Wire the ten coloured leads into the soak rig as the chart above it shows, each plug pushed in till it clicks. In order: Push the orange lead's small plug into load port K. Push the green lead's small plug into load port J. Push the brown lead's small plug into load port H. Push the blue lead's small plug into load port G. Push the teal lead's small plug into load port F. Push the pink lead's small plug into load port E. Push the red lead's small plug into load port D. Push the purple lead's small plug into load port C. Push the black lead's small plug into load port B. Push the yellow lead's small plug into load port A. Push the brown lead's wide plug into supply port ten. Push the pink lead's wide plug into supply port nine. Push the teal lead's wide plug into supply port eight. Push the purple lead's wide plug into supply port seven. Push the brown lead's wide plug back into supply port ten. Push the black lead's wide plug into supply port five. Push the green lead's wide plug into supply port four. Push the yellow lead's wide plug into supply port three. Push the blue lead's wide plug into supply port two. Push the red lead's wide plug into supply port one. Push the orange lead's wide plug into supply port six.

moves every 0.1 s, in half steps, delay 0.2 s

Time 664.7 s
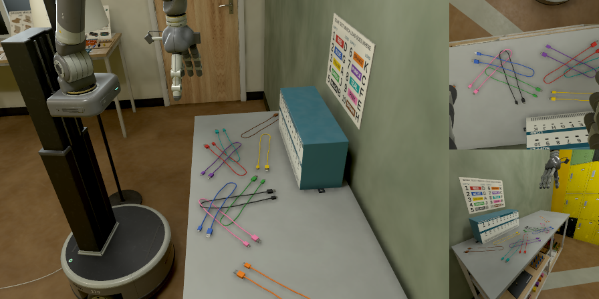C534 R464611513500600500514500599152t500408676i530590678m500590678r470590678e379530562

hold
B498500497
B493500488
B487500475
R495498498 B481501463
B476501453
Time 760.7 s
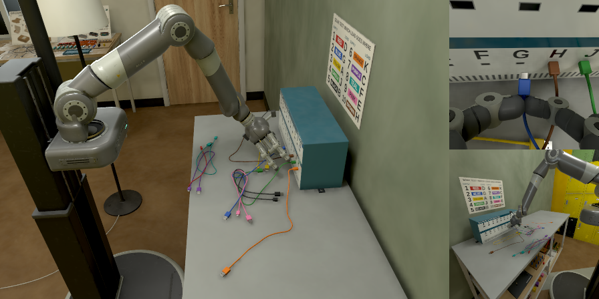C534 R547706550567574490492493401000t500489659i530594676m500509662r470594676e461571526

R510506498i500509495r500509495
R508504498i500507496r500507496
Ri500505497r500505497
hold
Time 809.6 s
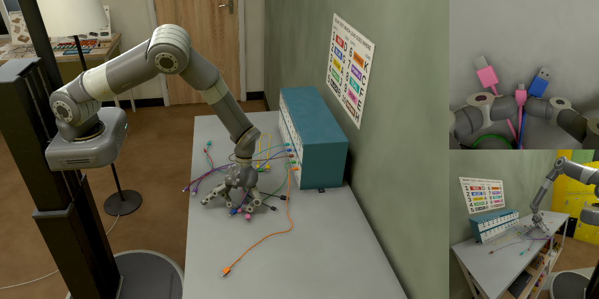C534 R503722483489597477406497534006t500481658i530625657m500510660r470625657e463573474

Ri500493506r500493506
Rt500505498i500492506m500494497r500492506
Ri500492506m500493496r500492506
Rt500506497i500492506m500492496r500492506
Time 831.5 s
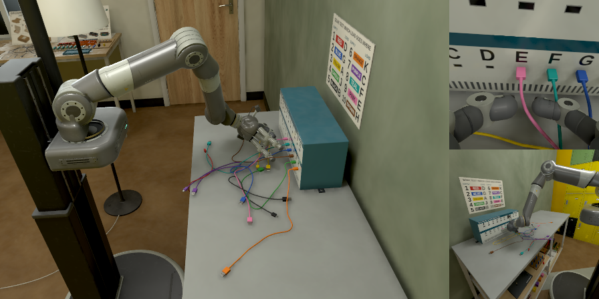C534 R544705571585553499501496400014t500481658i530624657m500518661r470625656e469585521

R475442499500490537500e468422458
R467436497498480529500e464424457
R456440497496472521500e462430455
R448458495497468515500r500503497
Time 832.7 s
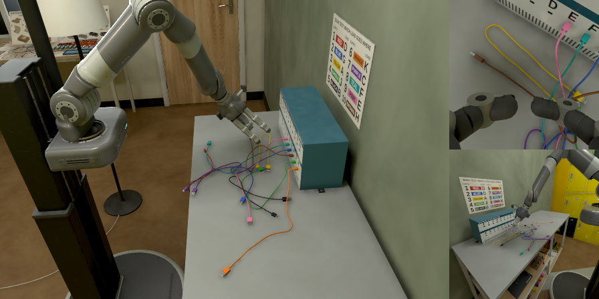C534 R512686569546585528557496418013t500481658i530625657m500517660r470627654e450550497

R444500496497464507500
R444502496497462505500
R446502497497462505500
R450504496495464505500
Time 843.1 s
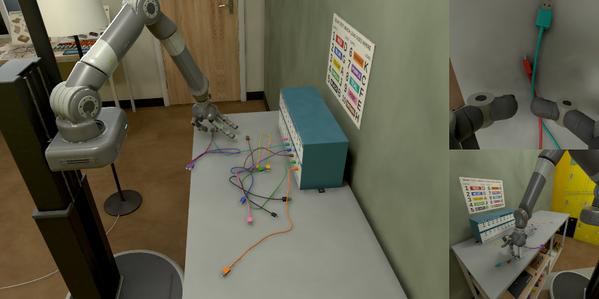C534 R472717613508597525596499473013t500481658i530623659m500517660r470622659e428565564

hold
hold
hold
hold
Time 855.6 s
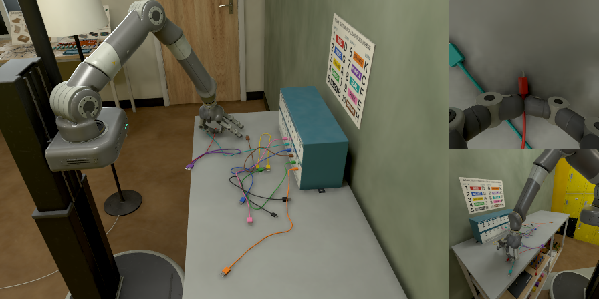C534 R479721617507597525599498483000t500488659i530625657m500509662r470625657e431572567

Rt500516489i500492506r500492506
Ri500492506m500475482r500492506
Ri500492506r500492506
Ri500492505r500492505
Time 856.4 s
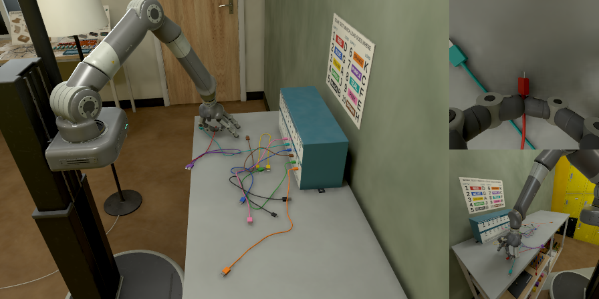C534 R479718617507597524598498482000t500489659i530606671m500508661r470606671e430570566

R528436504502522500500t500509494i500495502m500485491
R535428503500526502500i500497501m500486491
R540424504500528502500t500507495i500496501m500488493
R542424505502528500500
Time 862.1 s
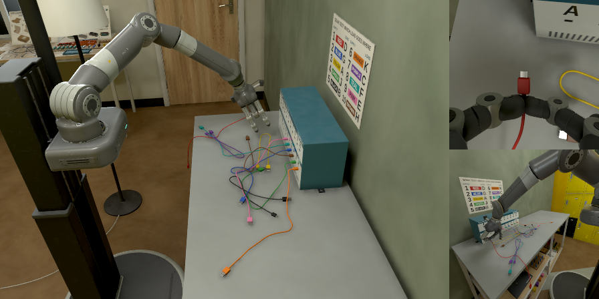C534 R529699622543587523517517403000t500489659i530594677m500508661r470594677e423583578

R500470480512510489500m500487492
R499476484509508492500m500486491e568452408
R501472487508508490500t500509494i500501499m500485490r500501499e556464418
R498470490510508490500t500511493m500482488e539474436
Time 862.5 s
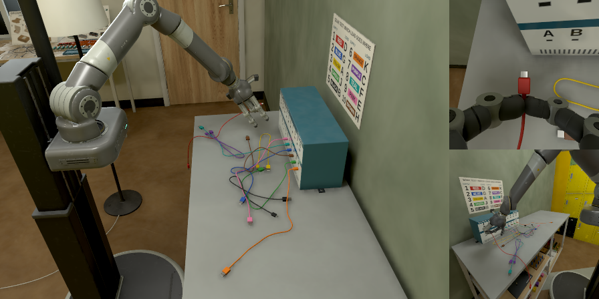C534 R528689618556578529510528405000t500489659i530594677m500508661r470594677e430565563

R497460484515512484500t500512492m500480487e528474441
R498452470516518480500t500514491m500478485
R498450462515520476500t500515490m500476483
R495458456511524475500t500516489m500475482
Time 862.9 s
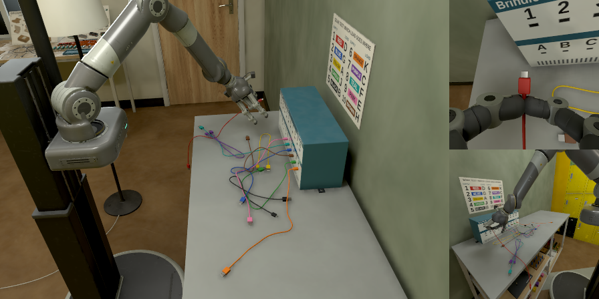C534 R528681614565570530506535406000t500489659i530594676m500508661r470595676e439558547

R495476448501526477500
R498492441489526480500
R499514437479522488500
R497532439471518498500
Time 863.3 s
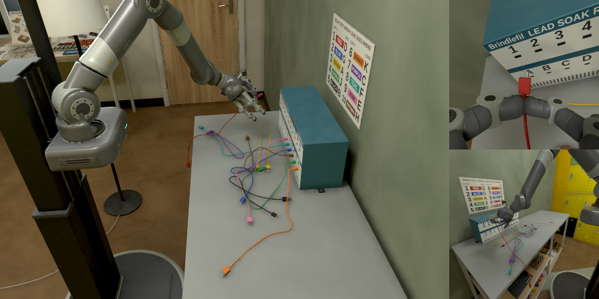C534 R528672604581555522497542409000t500489659i530595676m500508661r470595676e437553544

R499542449466512505500
R501546459464506512500
R501548465465504518500
R502548471467502519500
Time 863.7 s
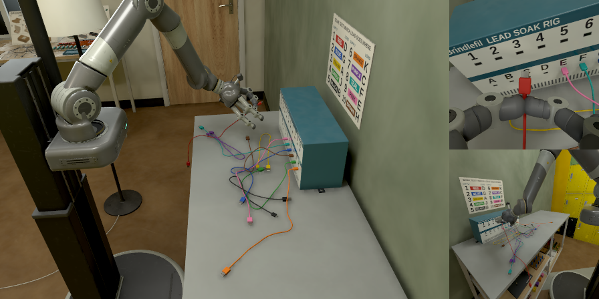C534 R527677591584554502487523404000t500490659i530595676m500508661r470595676e435556550

R507550476469502519500
R516550478469504519500t500515490i500499501m500476483r500499501
R529550483469504519500
R543550491471504518500t500512492i500498501m500479486r500498501
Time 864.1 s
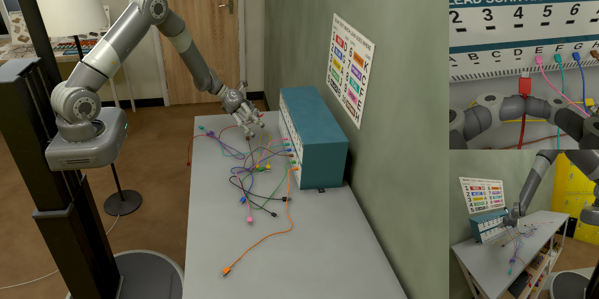C534 R528688584576563485484496401000t500490659i530595676m500508661r470595676e438562554

R553548497479504515500i500499500
R551544501486502511500t500514491m500477484r500499500
R545536500491502506500t500515490i500501500m500475482r500501500
R535528501495500503500
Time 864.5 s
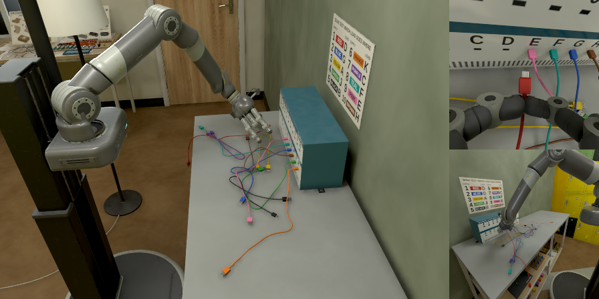C534 R537699582566568469483473405000t500489659i530593677m500508662r470593677e447577556

R519516502t500513491m500478485
R506504501t500512492i500499500m500480486r500499500
Rt500510493m500482488
Rt500508495i500499500m500486491r500499500
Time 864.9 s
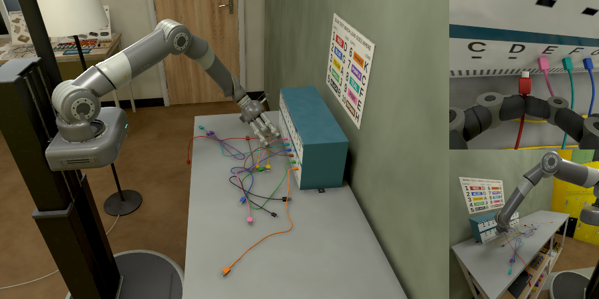C534 R544706582563569465483468407000t500490659i530594677m500508662r470594677e453588556

hold
Ri500501500r500501500
Rt500507495m500487492
R506502499508496498500t500506496m500489493
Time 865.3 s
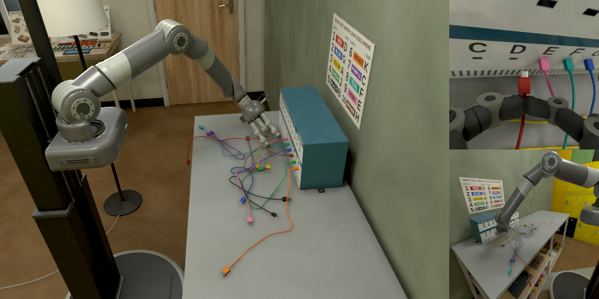C534 R544706582564569465483468407000t500489659i530593677m500508662r470593677e453587556

R512506497520492498500m500490494
R515506495527490500500
R515506495529488500500t500505497m500491495
R514508497526488498500m500490494e510476469
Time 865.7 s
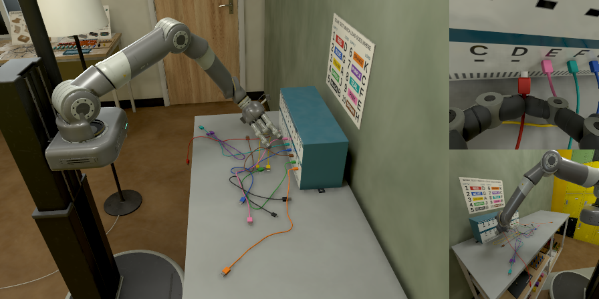C534 R546706582566570472486475404000t500489659i530594677m500508662r470594677e453585554

R512508497524490499500t500506496m500489493e510482471
R508506498520492500500t500507496m500488493e506486480
R505504497515494501500m500488492e505492485
R504502499m500489493
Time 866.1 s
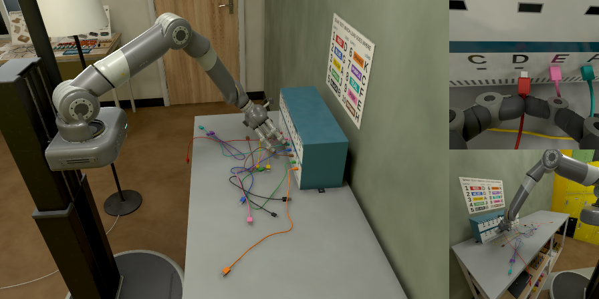C534 R549708582567573491494494400000t500489659i530594677m500508662r470594677e455580548

Rm500488493
R504500499502498500500m500488493
hold
hold
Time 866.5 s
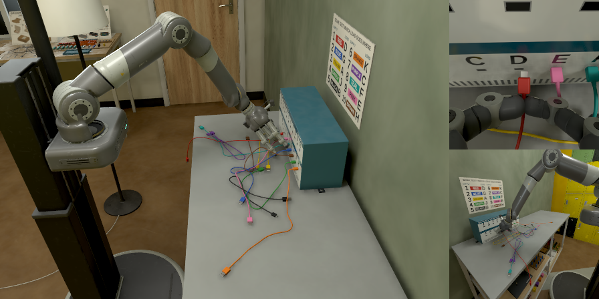C534 R549709582567574497496500400000t500489659i530595676m500508661r470594677e455579546

hold
R505504503508496500500
R507508505514492499500
R509512504512492499500
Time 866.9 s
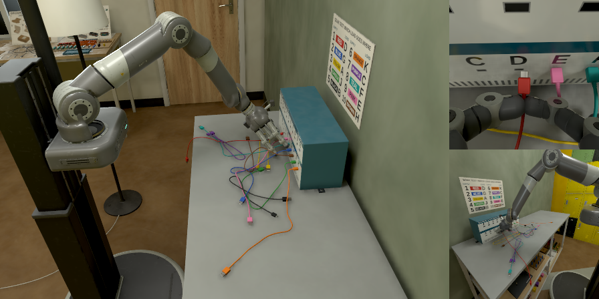C534 R549709582567574498497501400000t500489659i530595676m500508661r470594677e456579546

R508512507
R508510507
R508510509i500496502
R510506506
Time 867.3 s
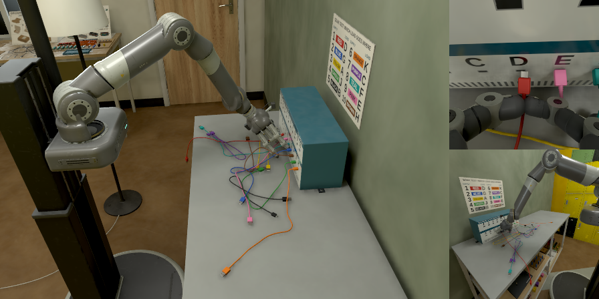C534 R550710582568573506500508400000t500489659i530599674m500508661r470594677e458580542

R509502504
R509500502
R511498502
R509498502498498490500
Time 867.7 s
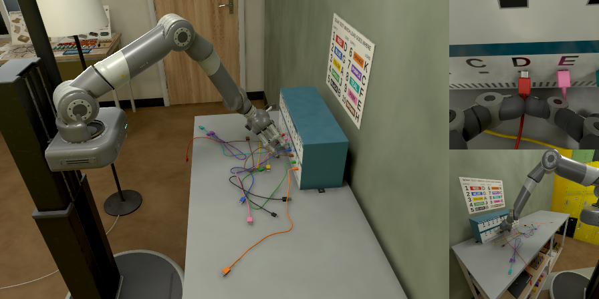C534 R551711583568573505500508400000t500489659i530601673m500508662r470594677e458580543

R506498501495498478500
R506496501495496475500
R504494501495496475500
R506492501494498473500
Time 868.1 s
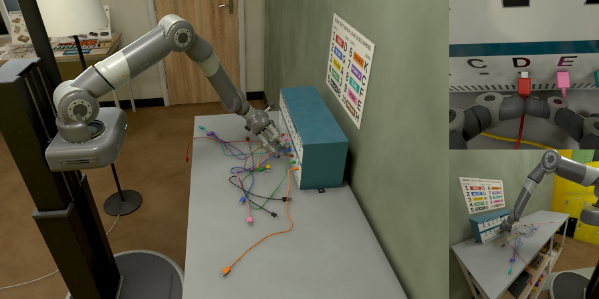C534 R551710583573568504500506400000t500489659i530600674m500508662r470594677e458582544

R507492503494498473500
R506492501492498473500
R506488499492498473500
R506488499492498473500
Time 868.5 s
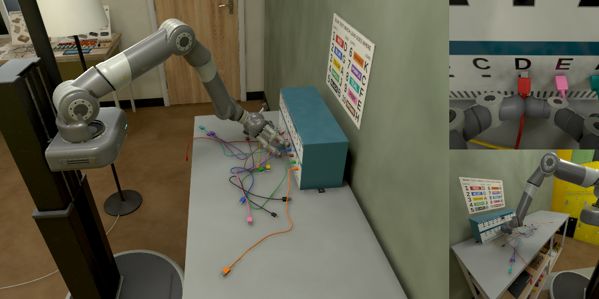C534 R551709583583556502501503400000t500489659i530598675m500508662r470594677e458586548

R506490499495498475500
R504494501496498482500
hold
R502498500
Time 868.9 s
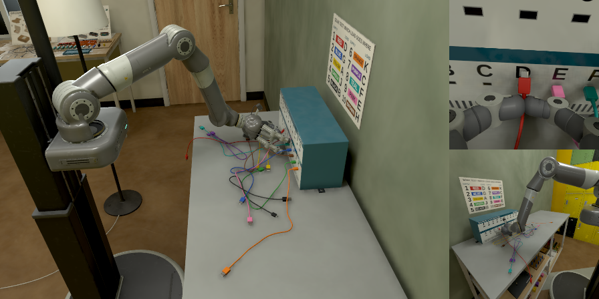C534 R552707582593537500501497400000t500489659i530597676m500508662r470594677e456592553

hold
hold
hold
R489500498500500510500t500509494m500485490r500501499
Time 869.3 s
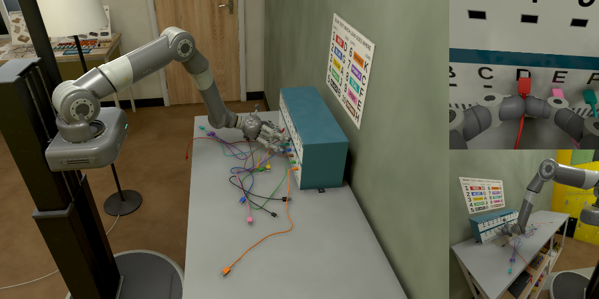C534 R552706583594534500501497400000t500489659i530596676m500508662r470594677e456593554

R479500498503500522500
R481500496506500529500t500508495m500486491
R487504495507500533500t500509494m500485490
R495506497508500535500m500484490
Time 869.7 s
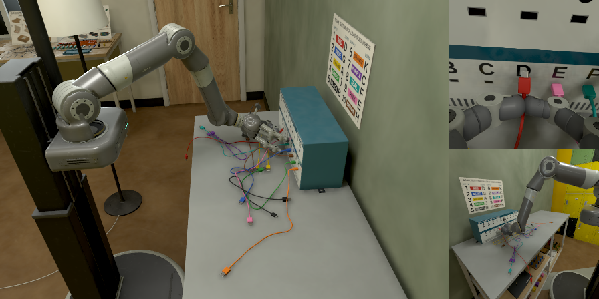C534 R550706582591541500501498400000t500489659i530595676m500508662r470594676e456589552

R502504498510498535500
R506502499510498535500
R507504496507498533500r500499500
R506500501505498522500
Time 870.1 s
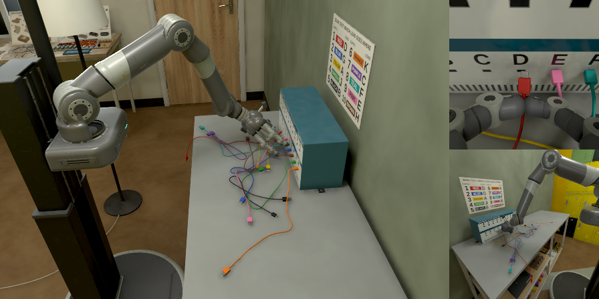C534 R549708582578562503501504400000t500489659i530595676m500508662r470595676e457580544

hold
hold
hold
R504504501508496498500m500485490r500501500
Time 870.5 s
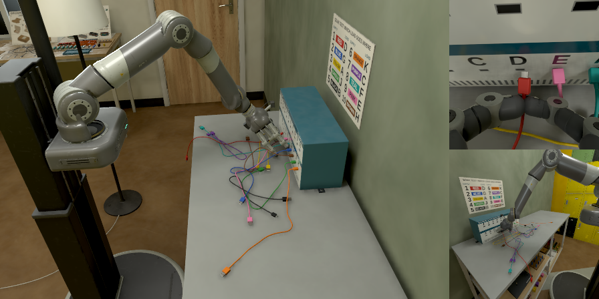C534 R549708582567574506500508400000t500489659i530596676m500508661r470594676e457577542

R507508505514492499500t500513491i500500499m500479485r500502500
R509512504t500515490i500498500m500476483r500501500
R508510507t500516489i500497501m500475481
R510510506
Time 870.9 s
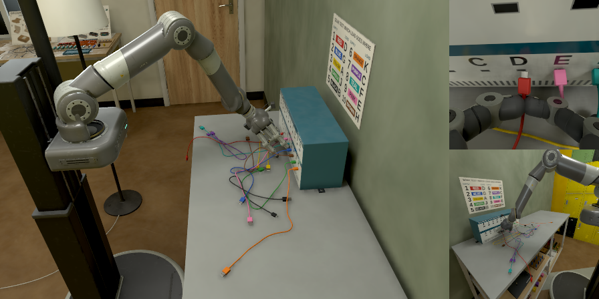C534 R550709582567573511503513401000t500489659i530598675m500508661r470595676e460578537

R509510504r500499500
R507508503i500494503
R507508503
hold
